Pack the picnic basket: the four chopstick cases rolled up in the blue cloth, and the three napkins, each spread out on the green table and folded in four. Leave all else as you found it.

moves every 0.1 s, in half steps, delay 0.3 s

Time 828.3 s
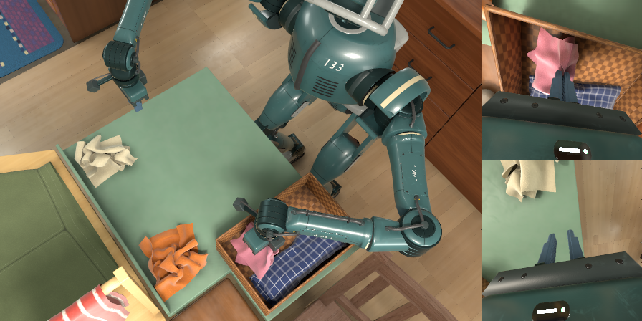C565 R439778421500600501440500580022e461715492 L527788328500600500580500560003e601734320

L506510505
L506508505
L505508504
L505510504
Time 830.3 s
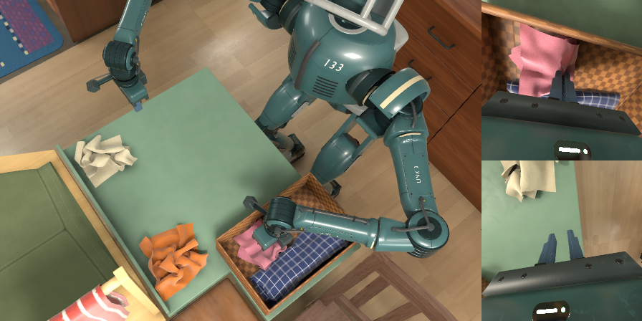C565 R440778421500600501440500580022e461714492 L533798332500600500580500560003e606736319

hold
L500500500
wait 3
L500504500
L500508500
L500510500
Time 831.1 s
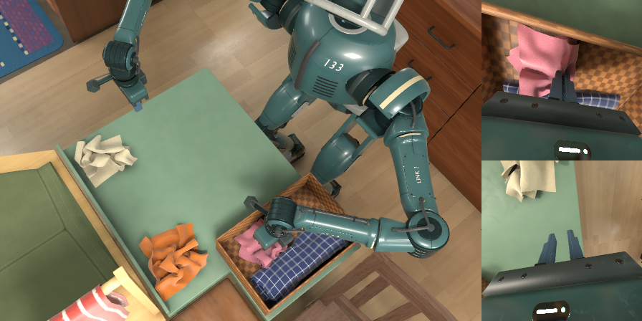C565 R439778421500600501440500580022e461714492 L533799333500600500580500560003e606736319

L500510500
hold
hold
L500502500
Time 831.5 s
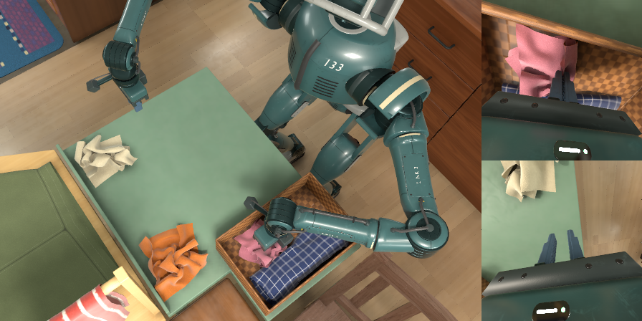C565 R439778421500600501440500580022e461714492 L533800333500600500580500560003e606737319

hold
hold
L500502500500500500510
L500504500500500500506
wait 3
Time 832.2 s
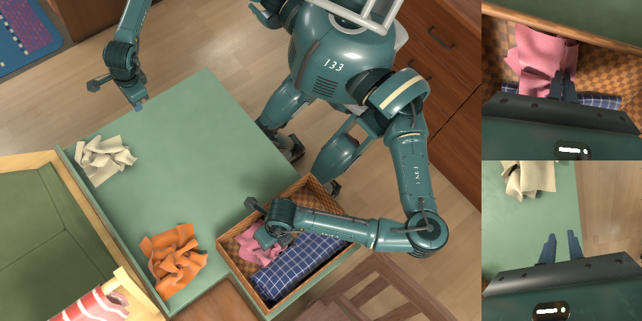C565 R440778421500600501440500580022e461714492 L533801333500600500580500560009e606737319

hold
L500502500500500500509
hold
hold
hold
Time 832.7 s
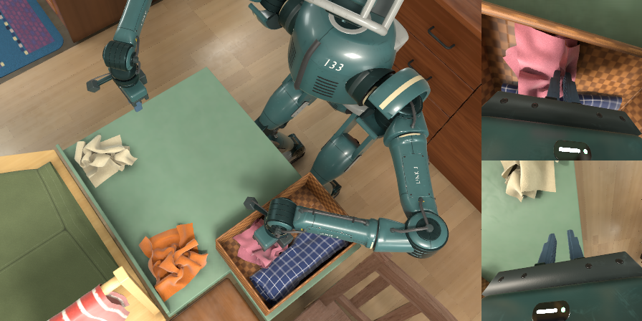C565 R439778421500600501440500580022e461714492 L533801333500600500580500560009e606737319

L502502501500500500509
hold
L501502498
hold
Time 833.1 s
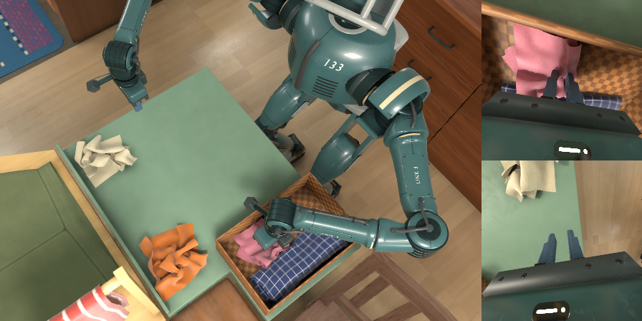C565 R439778421500600501440500580022e461714492 L533801333500600500580500560021e606737319

L500504500500500500509
hold
hold
L500502500
L500502500501500498509
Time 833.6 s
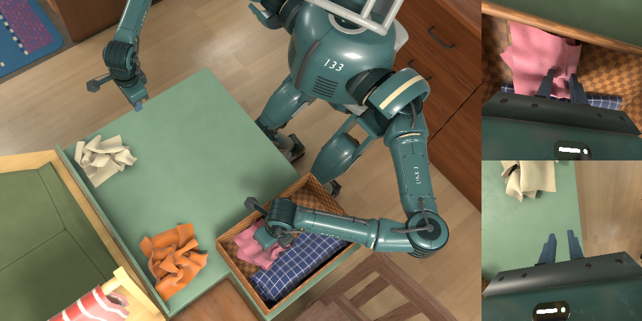C565 R439778421500600501440500580022e461714492 L533801333500600499580501560034e606737319

hold
hold
hold
hold
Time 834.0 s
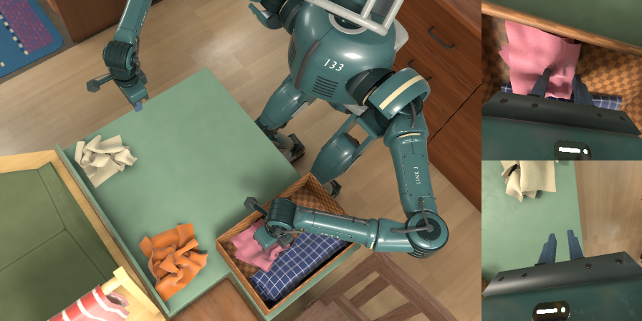C565 R440778421500600501440500580022e461714492 L533801333500600500580500560043e606737319

L500504500
hold
hold
L500502500
hold
hold
hold
hold
L500504500
hold
hold
L500502500
hold
hold
hold
hold
L500504500
hold
hold
L500502500
hold
hold
hold
hold
L500504500
hold
hold
L500502500
hold
hold
hold
hold
hold
L500504500
hold
hold
hold
hold
L500502500
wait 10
L503498500
L503492500502500501500
L500478500
L500466500
L500458500
L498452499
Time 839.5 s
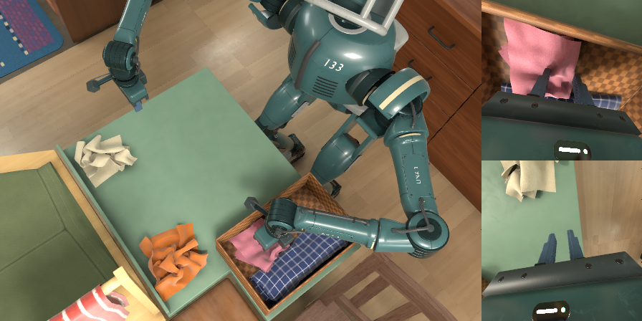C565 R439778421500600501440500580022e461714492 L533800333500600500580500560043e607737319

L496450499
L493452500
L490452497
L488452496
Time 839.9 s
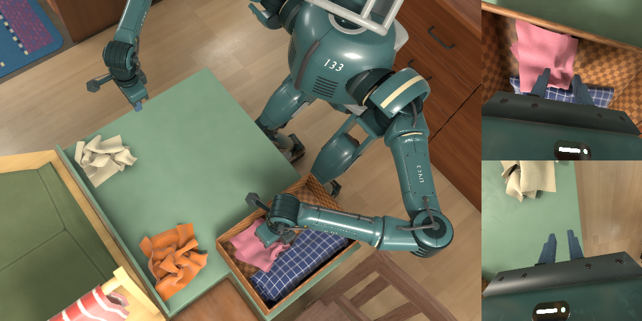C565 R439778421500600501440500580022e461714492 L533791333500600500580500560043e607734319

L487458498
L487464498
L491476498e489486502
L494486498e496484502
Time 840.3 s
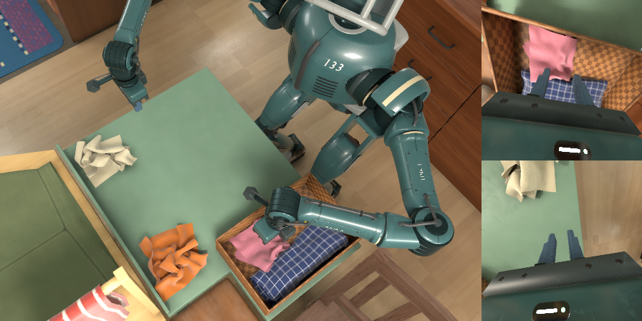C565 R439778421500600501440500580022e461714492 L531781332500600500580500560043e605731320

L497494500e499490502
hold
L500500500
hold
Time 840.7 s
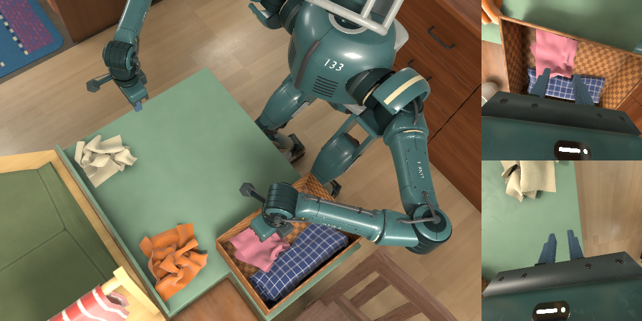C565 R439778421500600501440500580022e461714492 L529775332500600500580500560043e603728320

L500500500500500500497
L497502498
L491506496500500500493
L483510493
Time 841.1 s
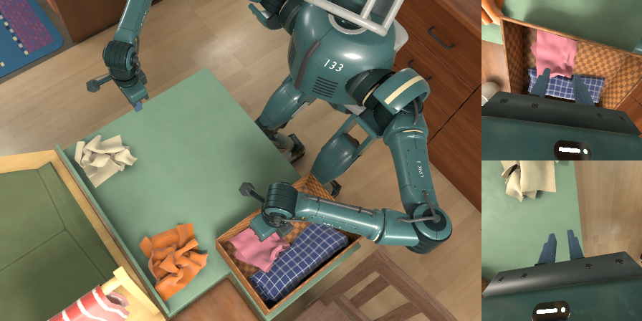C565 R439778421500600501440500580022e461714492 L529775332500600500580500560043e603727320

L477514488500500500491
L471518486
L469522485500502500492
L469526485
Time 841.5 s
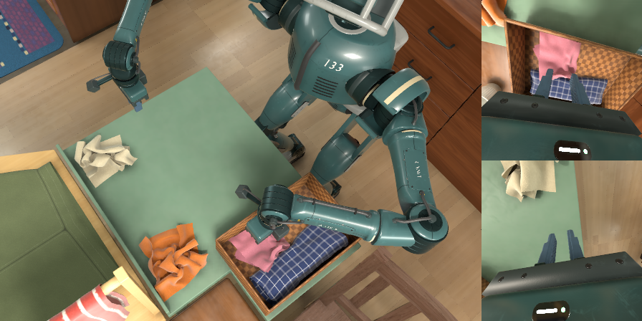C565 R439778421500600501440500580022e461714492 L527776331500600500580500560029e601728320

L469528485499500502493
L471528486
L473530485
L475534487
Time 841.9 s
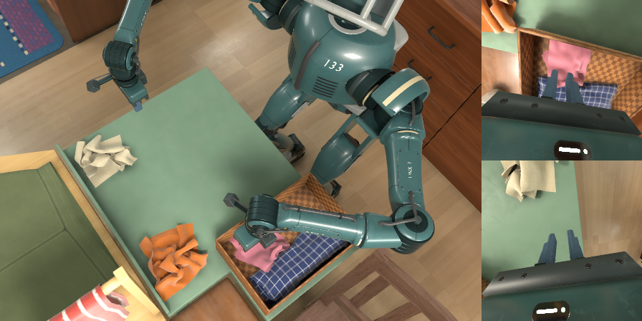C565 R439778421500600501440500580022e461714492 L520781327500600501580500560012e595729320

L478536489500500500491
L481536489
L483538490
L486534492
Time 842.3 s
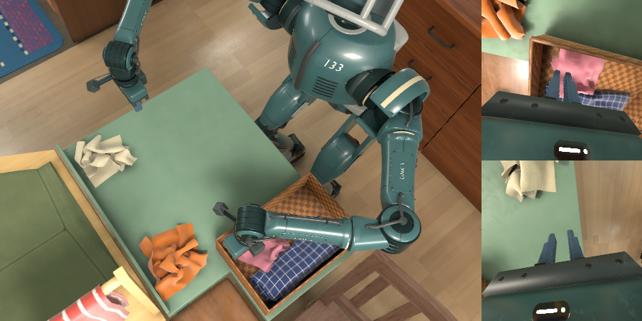C565 R439778421500600501440500580022e461714492 L514788324500600501580500560005e590732321

L489530495
L494522495
L495514496
hold
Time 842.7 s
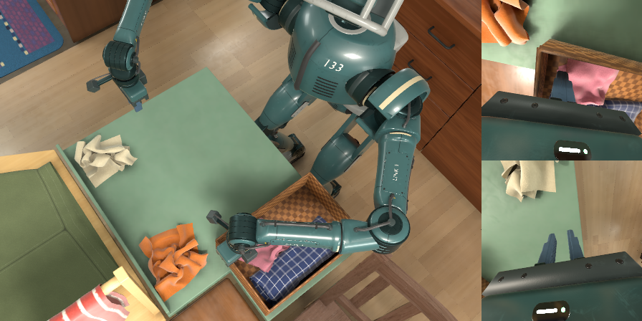C565 R439778421500600501440500580022e461714492 L511795322500600501580500560000e586736322

hold
L500500500
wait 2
L503506500
L504514498
L505518496
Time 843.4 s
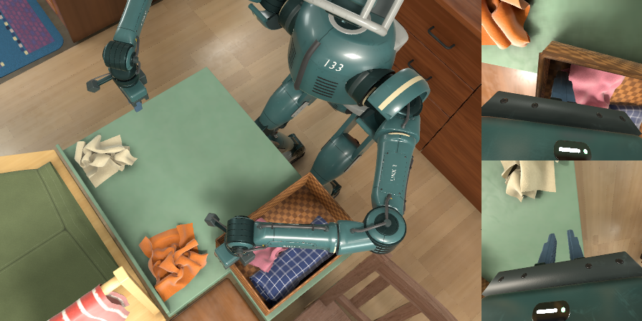C565 R439778421500600501440500580022e461714492 L510798321500600500580500560000e585738322

L505516496
L502512497
L502510497
hold
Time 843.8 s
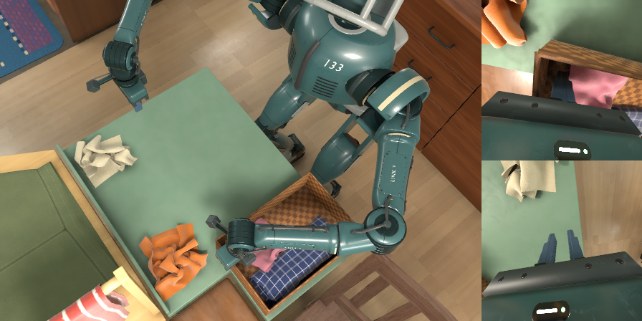C565 R439778421500600501440500580022e461714492 L510801321499600500580500560000e585739322

L502508497
L504506498
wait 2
L501506498
hold
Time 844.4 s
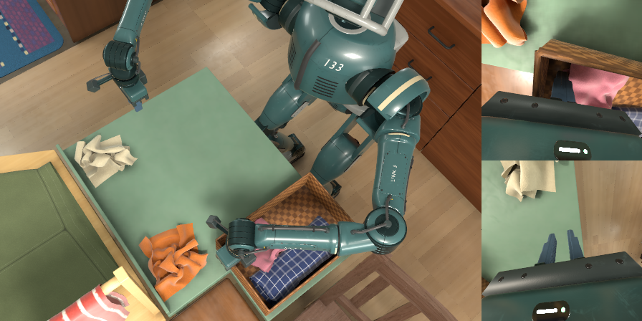C565 R440778421500600501440500580022e461715492 L511801321499600501580500560000e585739322

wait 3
L500504500
L499506502
L496506505498500499500
L497506508
L496506509
L493504510
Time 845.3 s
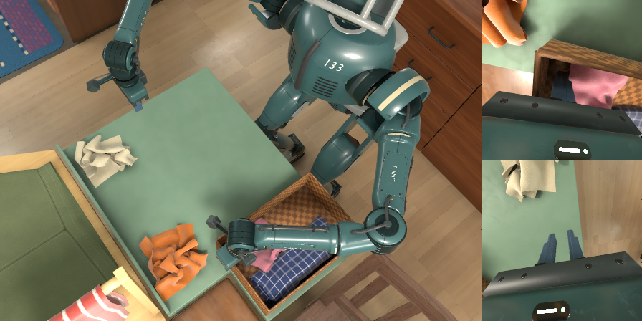C565 R440778421500600501440500580022e461714492 L510801321500600500580500560000e585739322

L492504511
L493506512
L495506511
L495506511
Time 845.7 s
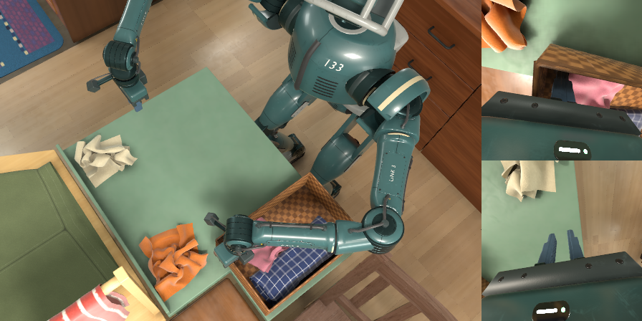C565 R440778421500600501440500580022e461714492 L509801323500600500580500560000e584739322

L493506510
L493506510501500498500
L495504511
L496506509
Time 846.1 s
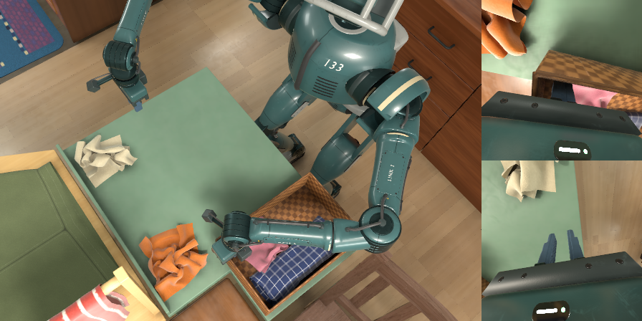C565 R440778421500600501440500580022e461714492 L508801325500600499580500560000e583739322

L496506505500500500500
hold
hold
hold
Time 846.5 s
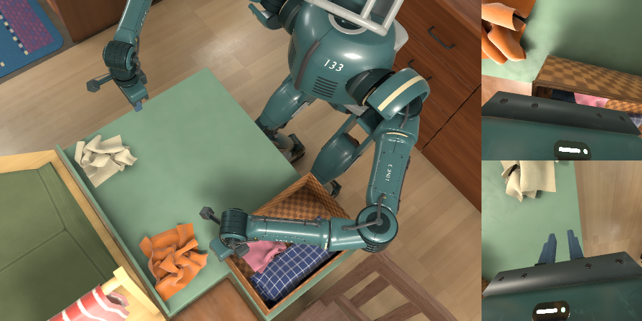C565 R440778421500600501440500580022e461714492 L507801326501600500580500560000e581739323

L499500502
L499494502
L500480500
L501466498
L501456498
L503454500
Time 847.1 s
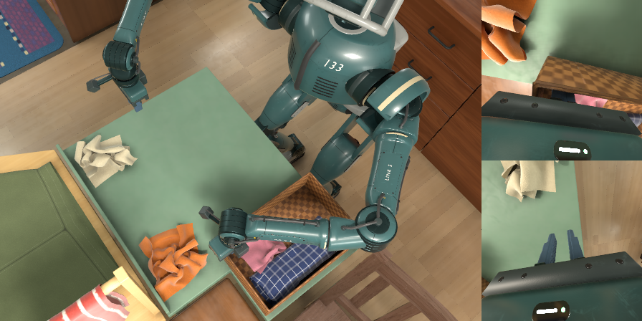C565 R439778421500600501440500580022e461715492 L507800326501600500580499560000e581739323

L504452501
L509452502502500501510
L513454502500500500507
L516456502500500500509e514474498
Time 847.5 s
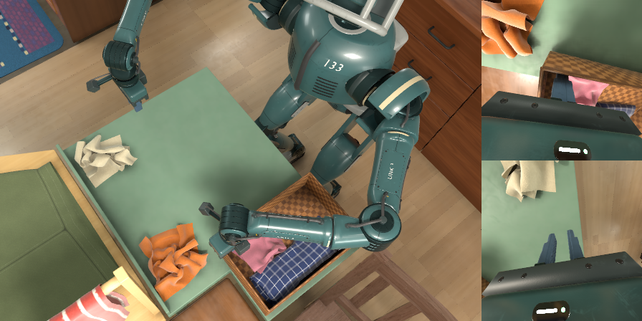C565 R439778421500600501440500580022e461714492 L507792326501600500580500560000e582736323

L516460502
L515466503500500500510
L510476503
L507486500
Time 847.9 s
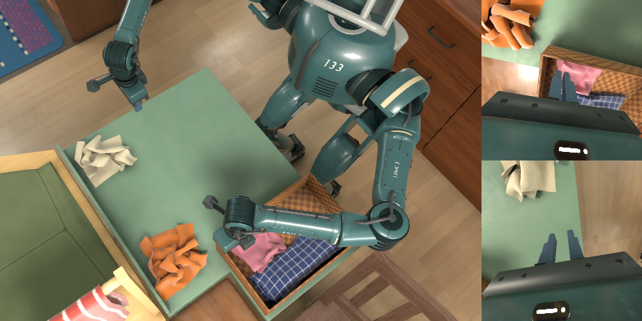C565 R439778421500600501440500580022e461714492 L510781327500600500580500560005e584731322

L503494500
hold
hold
hold
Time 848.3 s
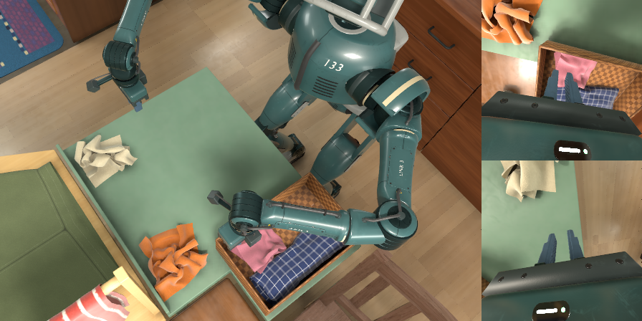C565 R439778421500600501440500580022e461714492 L512776327500600500580500560015e587729322

R498500499500498500500
R495500496500492500500 L500498500
R492500494500486500500 L499496502
R490502490500480500500 L498492503500498500503
R488504489500474500500 L496492505
